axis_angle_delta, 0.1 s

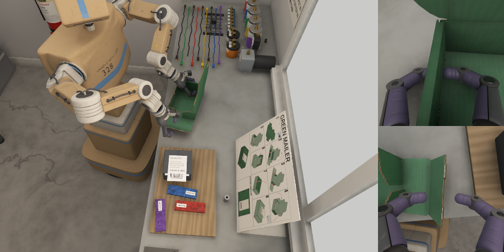R 489 -210 67, 34 14 -93, 4 -99 -13, 42, tips 0 -30 130, 0 29 131. L 514 86 5, 73 13 -67, 18 -98 1, 5, tips 0 10 127, 0 -12 131. Base. Camera 738 -817 1101, -15 52 -84, 95 30 2

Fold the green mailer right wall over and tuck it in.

right position: 0.0 0.0 0.0; gripper: 4.2; thumb: 0.0 0.0 0.0; index: 0.0 0.0 0.0
left position: 0.0 0.0 -0.6; rotation: -0.09 -0.99 -0.09 1.3; gripper: 0.0; thumb: 0.0 -0.2 0.0; index: 0.0 1.1 -0.7
base: 0.0 0.0 0.0
